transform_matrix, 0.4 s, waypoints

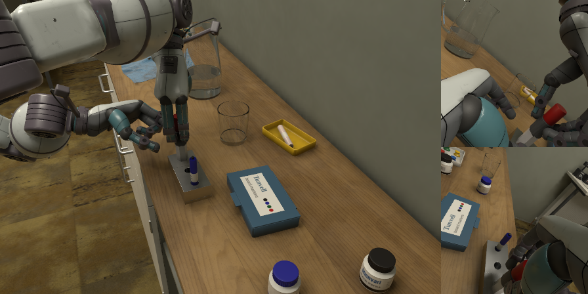R 759 143 114, 0 1 -100, -13 -99 -1, 17, tips 21 39 153, 34 76 154, 9 77 154. L 713 170 78, 78 -50 -38, -54 -84 0, 27, tips 22 -25 153, 22 -91 154, 9 -54 93. Base. Camera 797 -548 556, 6 81 -58, 100 -9 -2
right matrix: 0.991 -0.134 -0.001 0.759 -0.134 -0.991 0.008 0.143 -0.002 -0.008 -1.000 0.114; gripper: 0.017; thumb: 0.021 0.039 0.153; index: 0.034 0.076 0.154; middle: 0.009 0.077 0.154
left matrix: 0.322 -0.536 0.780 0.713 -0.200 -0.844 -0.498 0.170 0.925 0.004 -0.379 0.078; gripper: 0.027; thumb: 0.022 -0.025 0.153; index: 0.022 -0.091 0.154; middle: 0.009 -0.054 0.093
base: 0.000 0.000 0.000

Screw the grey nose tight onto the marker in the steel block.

right matrix: 0.493 -0.870 0.000 0.759 -0.870 -0.493 0.001 0.143 -0.001 0.000 -1.000 0.114; gripper: 0.002; thumb: 0.023 0.054 0.148; index: 0.033 0.072 0.152; middle: 0.008 0.070 0.151
left matrix: 0.321 -0.538 0.779 0.712 -0.200 -0.843 -0.499 0.170 0.926 0.005 -0.378 0.078; thumb: 0.021 -0.025 0.153
